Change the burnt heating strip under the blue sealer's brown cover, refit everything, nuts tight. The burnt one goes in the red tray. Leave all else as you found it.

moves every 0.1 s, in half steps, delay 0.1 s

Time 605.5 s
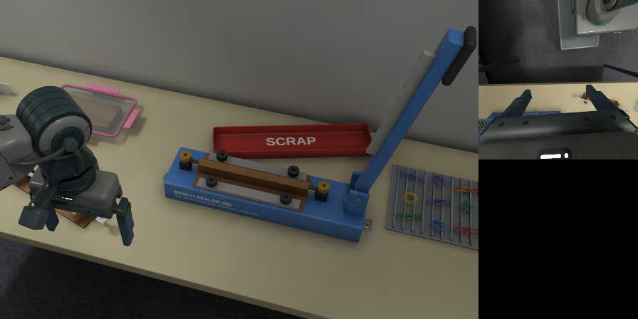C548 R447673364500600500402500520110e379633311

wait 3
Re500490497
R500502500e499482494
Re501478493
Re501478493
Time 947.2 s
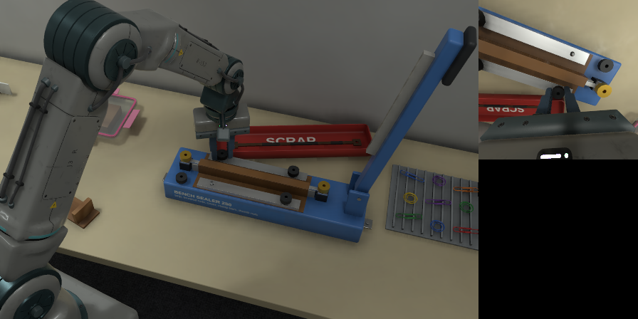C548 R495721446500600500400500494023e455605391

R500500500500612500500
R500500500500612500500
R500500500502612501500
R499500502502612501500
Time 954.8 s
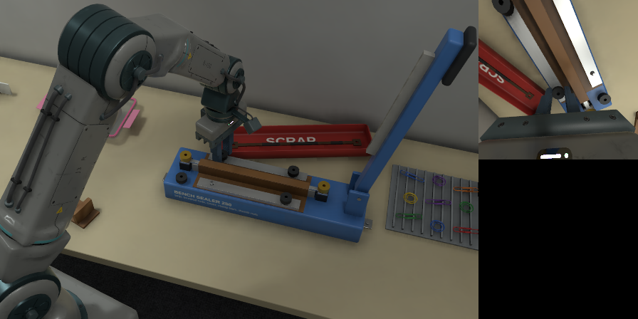C548 R495721446500600500429499430024e461606387

R501500503503612499500
R501500503503612499500
R501500503503612499500
R501500503501612498500
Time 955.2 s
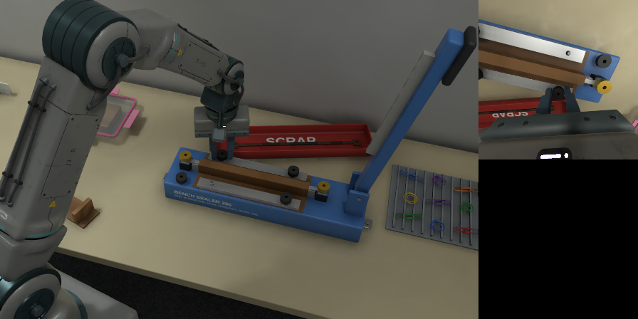C548 R495721446499600500400499505024e456605391

R501500503501612498500
R501500503503612499500
R502500501503612499500
R502500501501612498500
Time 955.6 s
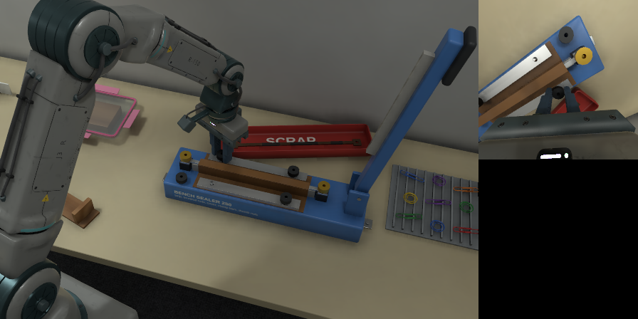C548 R495721446500600500436500576024e450605395

R502500501500612500500
R502500501502612501500
R502500501503612499500
R502500501503612499500
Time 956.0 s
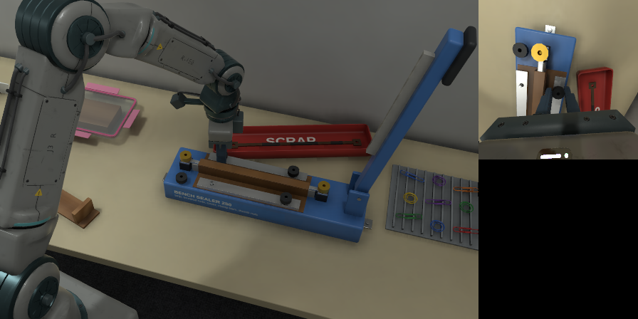C548 R495721446500600500512500599024e444606400

R502500501501612498500
R502500501501612498500e467514529
R502500501503612499500
R502500501503612499500
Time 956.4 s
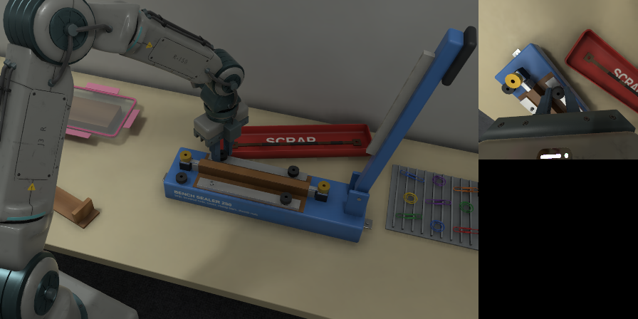C548 R495721446500600499575501566024e438608405

R502500501501612498500
R502500501500612500500
R502502501500612500500
R500502500500612500500
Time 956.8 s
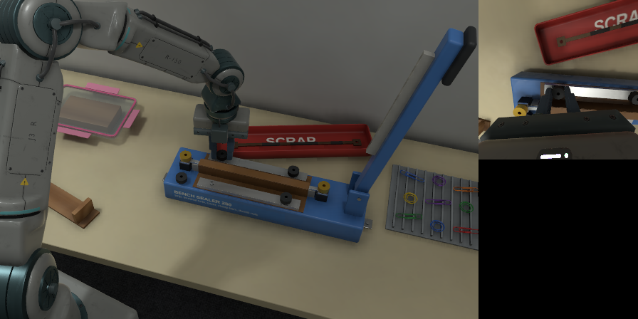C548 R495721446500600500598500480024e432612410

R500502500500604500500
R500502500500566500500
R500500500500526500500
hold
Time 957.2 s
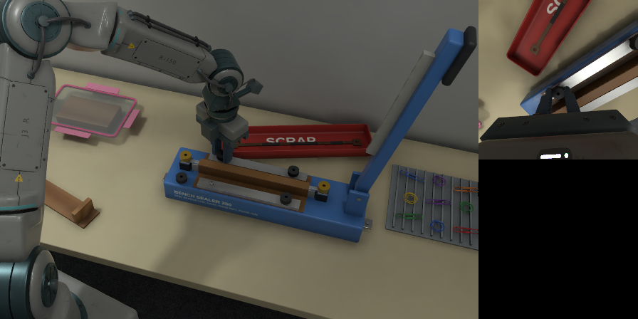C548 R495721446500600500569500428024e427616415

hold
R500500500500500500510
R500500500500500500506
hold
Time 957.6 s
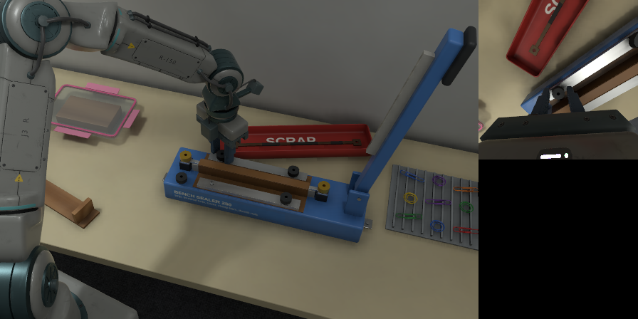C548 R495721446500600500569500427031e426616415

hold
R501500498500492500500
R501500498500454500500
R503500499500412500500
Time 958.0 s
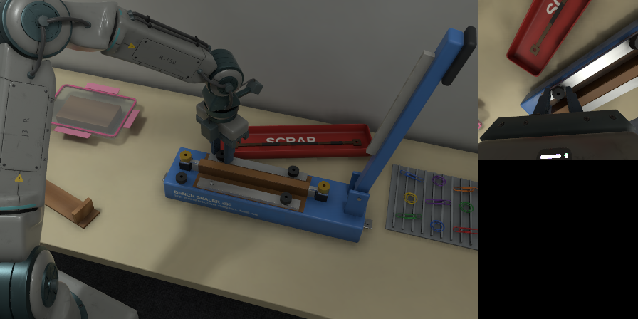C548 R495721446500600500573500431030e427616415

R502500501500392500500
R500500500500388500500
R500500500500388500500
R500498500500388500500
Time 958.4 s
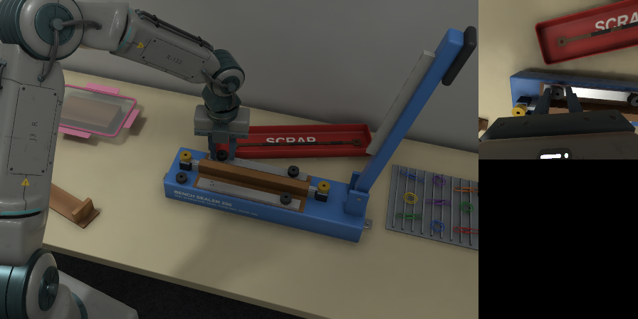C548 R495721446500600500600500503030e432612410

R500498500500388500500
R500498500500388500500
R500500500500388500500
R500500500500388500500
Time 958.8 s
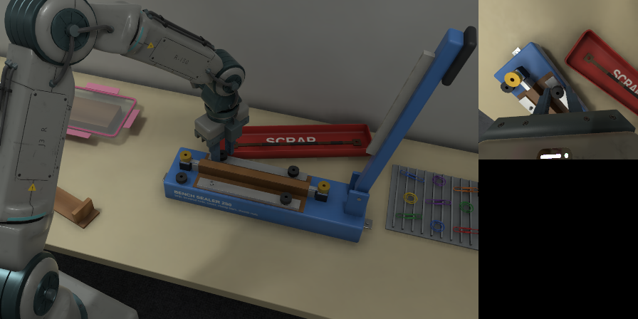C548 R495721446500600500566500575030e439608404

R498500499498388499500
R500498500500388500500
R500500500500388500500
R501500498500388500500
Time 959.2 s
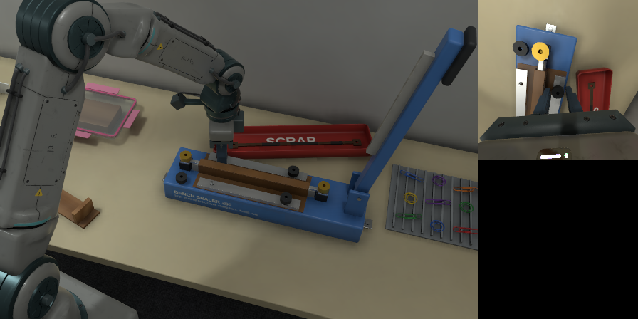C548 R495721446500600500489500599030e444606399

R500500500498388499500
R500498500498388499500
R500500500500388500500
R501500498500388500500
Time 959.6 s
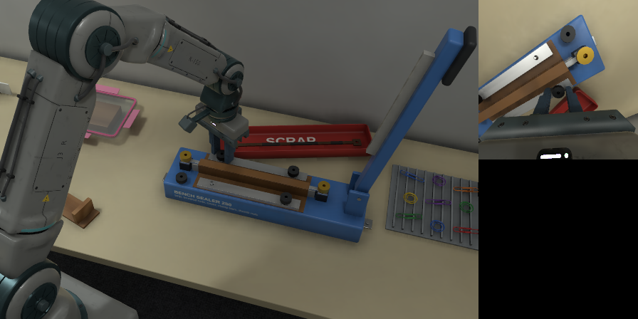C548 R495721446500600500420500560030e450605395

R500500500498388499500
R500500500498388499500
R500500500498388499500
R501500498500388500500
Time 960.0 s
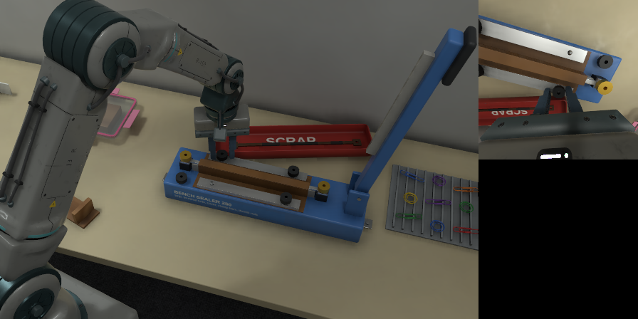C548 R495721446500600500402500481030e456605390

R500500500499388502500
R500500500497388501500
R500500500498388499500
R498500499500388500500
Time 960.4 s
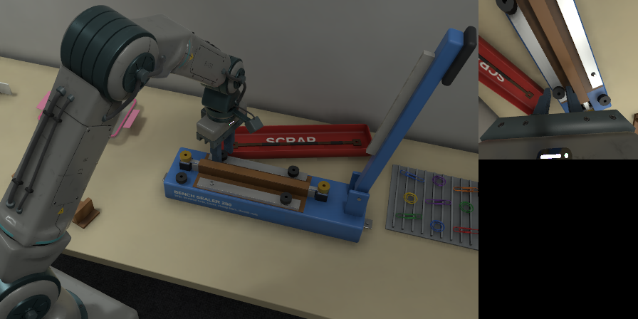C548 R495721446500600500439500421030e462606386

R498500499500390500500
R500500500498390499500
R500500500498388499500
R500500500499388502500
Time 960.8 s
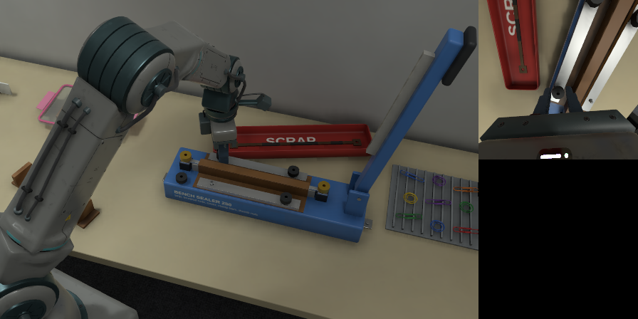C548 R495721446500600500526500403030e468607382

R500500500499388502500e526510481
R500500500500396500500
R500500500500434500500
R500500500500474500500
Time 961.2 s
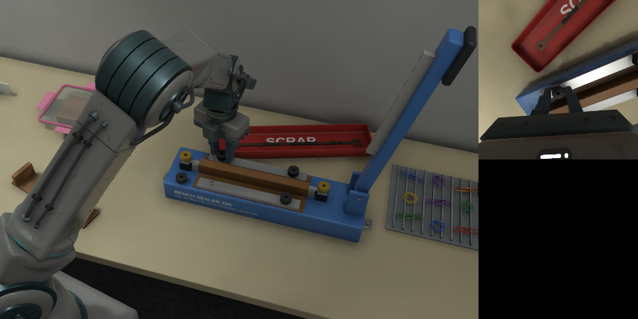C548 R495721446500600500586500449030e473609378

hold
hold
R500500500500502500470
hold
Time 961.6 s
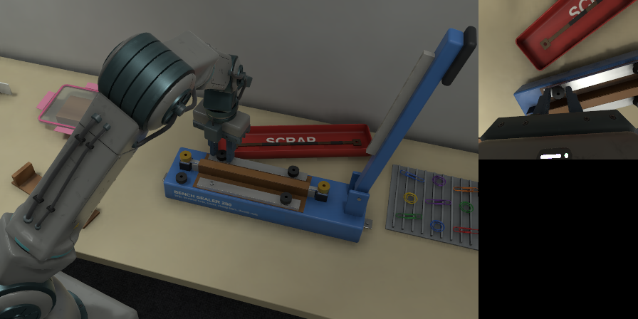C548 R495721446500600500588500453030e474610377

hold
hold
R501500498500508500500
R501500498500546500500
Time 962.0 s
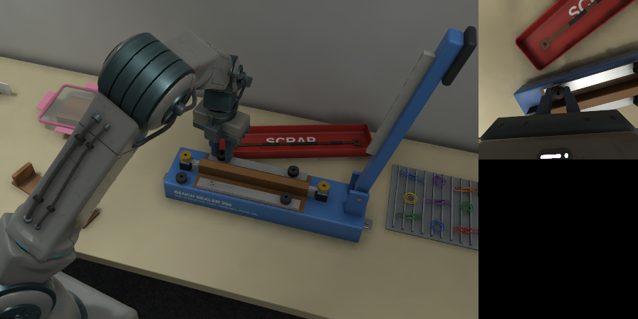C548 R495721446500600500588500452023e474610378

R501500498500588500500
R501500498500608500500
R500500500502612501500
R500500500503614499500
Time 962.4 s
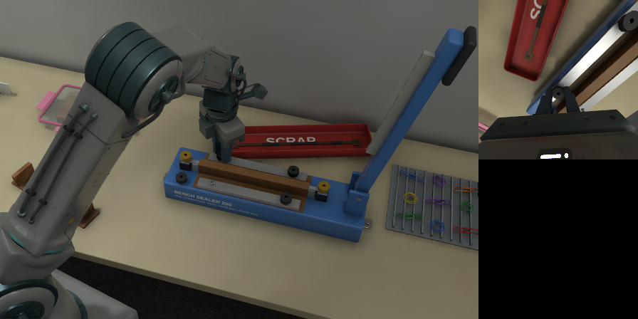C548 R495721446500600500543500410023e470608380

R500500500503614499500
R500500500502612501500
R500500500502612501500
R500500500502612501500
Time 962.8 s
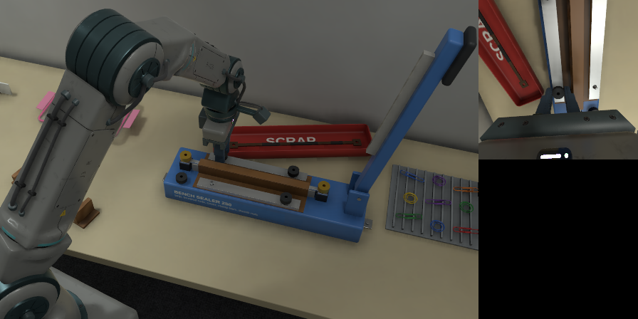C548 R495721446500600500462500407023e464606385

R502500501503612499500
R502500501503612499500
R502500501503614499500
R502500501501614498500
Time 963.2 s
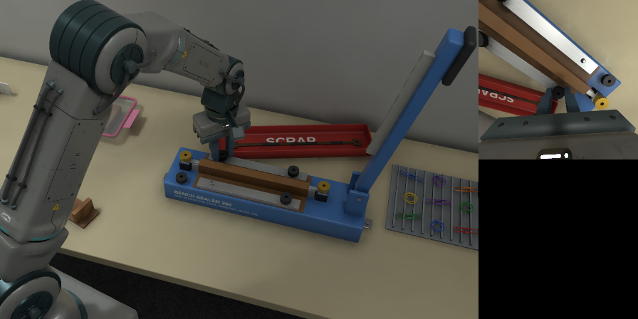C548 R495721446499600500406499465023e458605389

R502500501501612498500
R502500501501612498500
R504500502503612499500
R504500502503612499500
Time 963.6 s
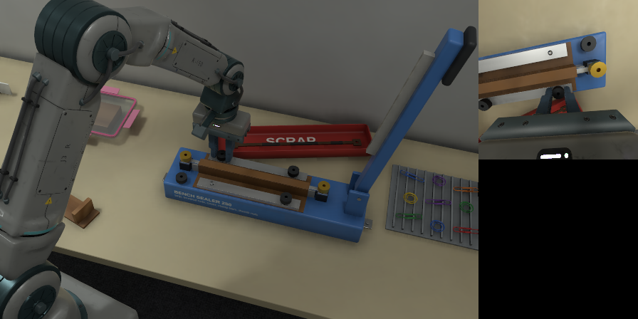C548 R495721446499600500411500546023e453605393

R504500502501612498500
R504500502501612498500
R504500502501614498500
R504500502500614500500
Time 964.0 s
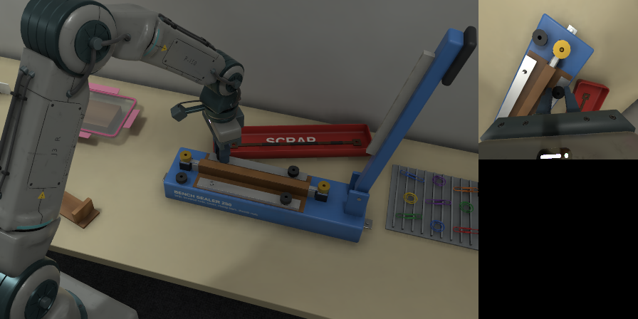C548 R494721446500600500473500596023e447606397

R504500502500612500500
R504500500501612498500
R504500500501612498500
R504500500501612498500
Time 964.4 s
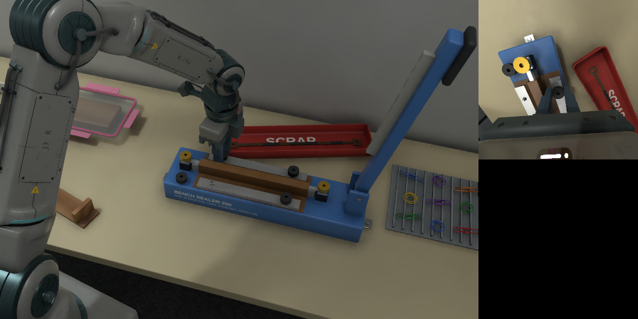C548 R495721446499600500553501585023e441607402

R503500499501612498500e465514528
R503500499501614498500
R503500499501614498500
R503500499501612498500
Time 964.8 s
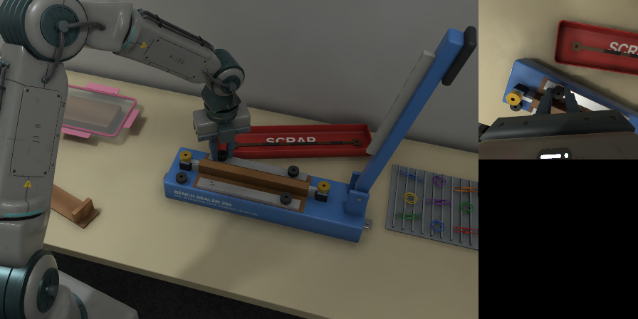C548 R495721446499600500598501518023e435610408

R503500499500604500500
R503500499500568500500
R503500499500528500500
hold
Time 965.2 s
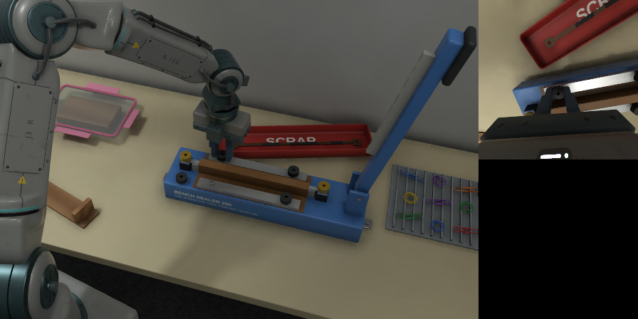C548 R495721446500600500592500461023e430613412

hold
R501500498500532500500
R501500498500556500500
R501500498500542500500
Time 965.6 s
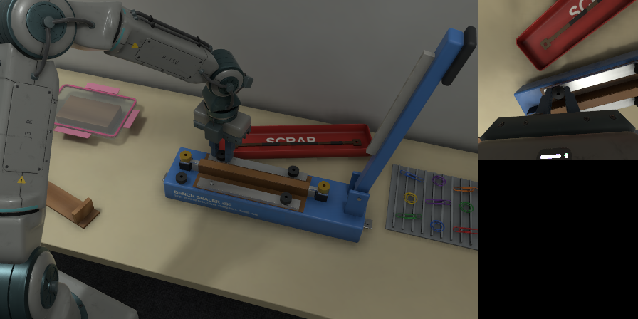C548 R495721446500600500585501448023e429614413

R501500498498518499500
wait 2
R501502498500502500500
hold
R501502498500502500510
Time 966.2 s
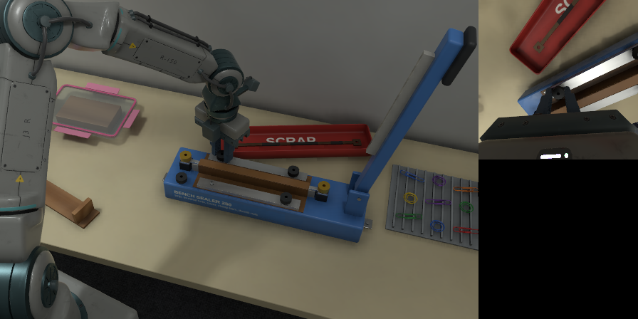C548 R495721446500600500578500437024e427615414

R501502498500502500506
hold
hold
R500488500
